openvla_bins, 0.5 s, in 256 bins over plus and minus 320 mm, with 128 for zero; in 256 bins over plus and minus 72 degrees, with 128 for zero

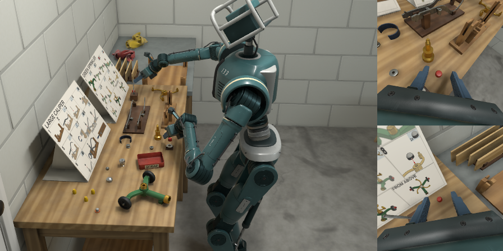R -284 -265 2480, -70 42 58, 41 -42 81, 53. L -82 42 2047, -39 30 87, 84 -26 47, 53. Base. Camera 1111, 1 -86 -51

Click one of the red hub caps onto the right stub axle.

121 143 138 132 125 127 121 128 128 128 128 128 128 123 128 128 128
